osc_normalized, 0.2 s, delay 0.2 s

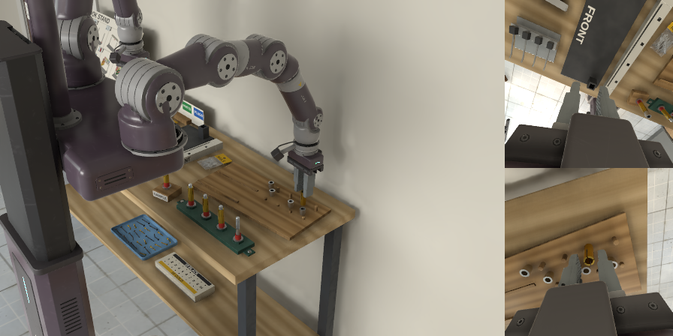R 544 -104 810, -1 0 -100, 0 -100 0, 27. L 320 421 982, 0 0 -100, 34 -94 0, 27. Base. Camera -435 -1180 1749, 51 69 -52, 80 -60 0

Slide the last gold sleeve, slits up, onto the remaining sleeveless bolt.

[0.000, -0.001, -0.018, 0.000, 0.000, 0.000, 0.43, 0.000, 0.000, 0.000, 0.000, 0.000, 0.000, 0.43, 0.000, 0.000, 0.000]
